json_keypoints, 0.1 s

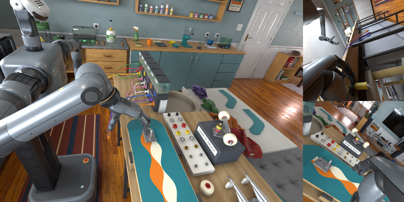R 444 -421 1174, 0 0 -100, 100 0 0, 96, tips 17 -13 122, 29 106 123, 6 107 125, -18 107 121. L 327 413 802, 96 -18 -20, 10 94 -33, 0, tips 16 -34 107, 24 -52 109, 6 -44 64, -13 -42 57. Base. Camera 393 -826 1570, 24 79 -56, 97 -21 12
{"right": {"points": [444.5, -420.3, 1294.4, 386.1, -420.9, 1174.6, 502.1, -420.8, 1174.3], "thumb": [16.9, -12.7, 121.9], "index": [29.1, 106.0, 123.5], "middle": [5.6, 107.0, 124.6], "ring": [-18.0, 106.8, 121.1]}, "left": {"points": [211.8, 434.5, 826.1, 328.5, 422.7, 798.5, 326.4, 403.9, 805.1], "thumb": [16.1, -34.1, 107.4], "index": [24.3, -51.6, 108.7], "middle": [5.6, -44.0, 64.4], "ring": [-13.4, -41.8, 57.1]}, "base": [0.0, 0.0, 0.000]}

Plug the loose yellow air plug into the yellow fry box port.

{"right": {"points": [444.7, -420.4, 1294.6, 386.3, -420.8, 1174.8, 502.3, -421.0, 1174.4], "thumb": [16.8, -12.7, 121.9]}, "left": {"points": [207.6, 444.8, 863.6, 323.0, 419.0, 840.6, 318.1, 400.3, 845.6], "thumb": [18.1, -42.6, 103.9], "index": [23.3, -44.1, 104.2], "middle": [5.6, -44.9, 63.6], "ring": [-13.3, -41.8, 57.1]}, "base": [-0.1, 0.0, 0.000]}
